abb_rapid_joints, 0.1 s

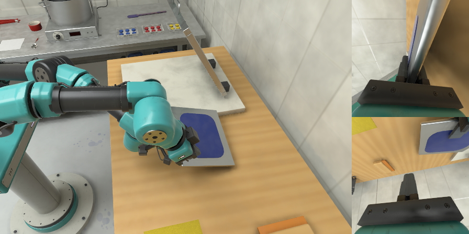R joints -1 49 46 -14 54 -7, 872 -345 246, 51 11 -85, -14 99 5, 0. L joints -30 78 41 77 -43 -1, 878 -172 92, 95 13 -27, -29 12 -95, 15. Camera 798 -706 784, 5 68 -73, 100 -8 0
T_ROB_R: MoveAbsJ [-0.7,49.2,46.4,-13.7,54.2,-6.9], vmax, fine, tool0;
T_ROB_R: g_MoveTo 0.0;
T_ROB_L: MoveAbsJ [-30.4,77.9,40.7,77.0,-43.3,-0.7], vmax, fine, tool0;
T_ROB_L: g_MoveTo 14.7;

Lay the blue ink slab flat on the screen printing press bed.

T_ROB_R: MoveAbsJ [-0.8,49.1,46.5,-13.8,54.2,-6.8], vmax, fine, tool0;
T_ROB_R: g_MoveTo 0.3;
T_ROB_L: MoveAbsJ [-30.9,77.9,41.5,72.8,-44.6,2.0], vmax, fine, tool0;
T_ROB_L: g_MoveTo 0.0;
